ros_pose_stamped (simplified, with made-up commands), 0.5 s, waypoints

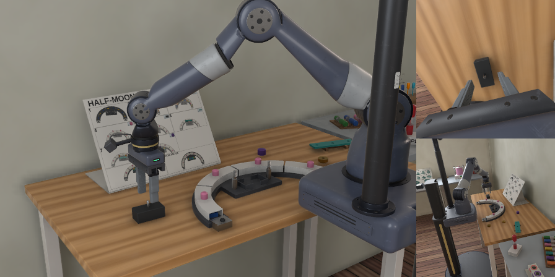R 374 476 68, 0 0 -100, 100 0 0, 57. Base. Camera -697 984 612, 80 -51 -32, -55 -84 -1
pose: {position: {x: 0.3739, y: 0.4765, z: 0.0682}, orientation: {x: -0.705, y: -0.709, z: -0.001, w: 0.001}}
gripper: {position: 0.0570}
base: {forward: 0.0000, left: 0.0000, turn_left: 0.000}

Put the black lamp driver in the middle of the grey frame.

pose: {position: {x: 0.3715, y: 0.4781, z: 0.0272}, orientation: {x: -0.727, y: -0.686, z: -0.002, w: 0.000}}
base: {forward: 0.0002, left: -0.0002, turn_left: 0.000}
